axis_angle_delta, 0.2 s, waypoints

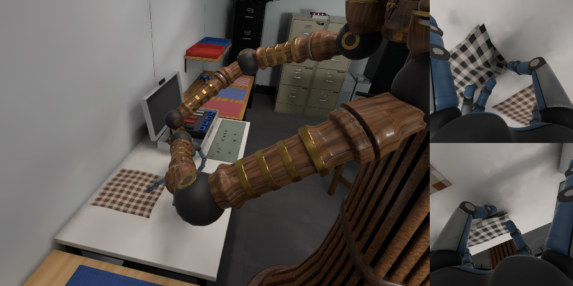R 621 -266 861, -29 -9 -95, -91 -29 31, 36, tips 0 -28 179, 146 0 158, 0 28 179, -146 0 158. L 612 -53 865, 0 0 -100, 1 100 0, 44, tips 0 32 179, 143 0 160, 0 -32 179, -146 0 158. Base. Camera 363 699 1640, 14 -84 -53, -98 -20 6

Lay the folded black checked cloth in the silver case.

right position: 0.0 0.0 1.0; rotation: -0.49 0.47 -0.73 0.4; gripper: 3.6; thumb: 0.0 0.0 0.0; index: 0.0 0.0 0.0; middle: 0.0 0.1 0.0; ring: 0.0 0.0 0.0
left position: 0.2 1.7 2.3; rotation: 0.35 0.94 -0.04 0.2; gripper: 4.4; thumb: 0.0 0.0 0.0; index: 0.3 0.0 -0.3; middle: 0.0 0.0 0.0; ring: 0.0 0.0 0.0
base: 0.0 0.0 0.0
